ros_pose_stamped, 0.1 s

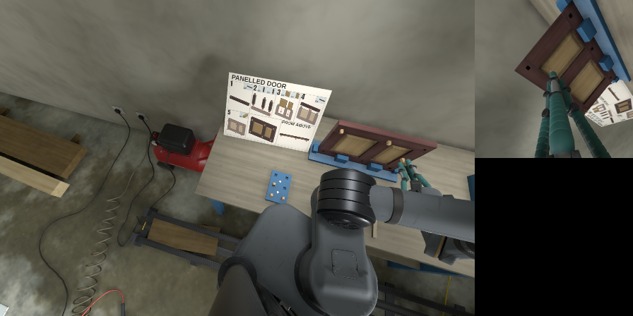R 563 -140 1030, 88 33 -35, -34 -8 -94, 12. Base. Camera -11 202 1719, 33 23 -91, 57 -82 0
pose: {position: {x: 0.5633, y: -0.1397, z: 1.0300}, orientation: {x: -0.662, y: 0.485, z: -0.316, w: 0.477}}
gripper: {position: 0.0121}
base: {forward: 0.0000, left: 0.0000, turn_left: 0.000}

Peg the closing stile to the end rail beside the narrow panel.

pose: {position: {x: 0.5902, y: -0.1729, z: 1.0469}, orientation: {x: -0.622, y: 0.454, z: -0.368, w: 0.521}}
gripper: {position: 0.0002}
